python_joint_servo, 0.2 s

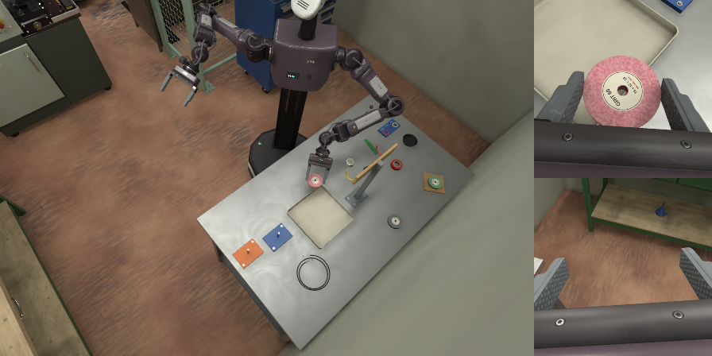R joints 83 122 -53 133 -66 -18 -58, 400 -535 1264, 74 -45 -50, -43 -89 15, 110. L joints 48 54 -72 116 -27 -55 -81, 548 142 948, 74 -9 -67, -12 -99 0, 74. Torso joints 784. Base. Camera 1309 -93 2352, -46 0 -89, -11 99 5
right.servo_j([1.446, 2.133, -0.924, 2.324, -1.152, -0.306, -1.021])
right.gripper.move(0.110)
left.servo_j([0.830, 0.946, -1.257, 2.027, -0.474, -0.960, -1.414])
left.gripper.move(0.074)
torso.move(0.784)
base.move(0.000, 0.000, 0.000)

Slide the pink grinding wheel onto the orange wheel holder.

right.servo_j([1.448, 2.136, -0.924, 2.327, -1.152, -0.303, -1.021])
left.servo_j([0.829, 0.947, -1.258, 2.031, -0.473, -0.963, -1.414])
left.gripper.move(0.060)
base.move(0.034, -0.048, -0.112)
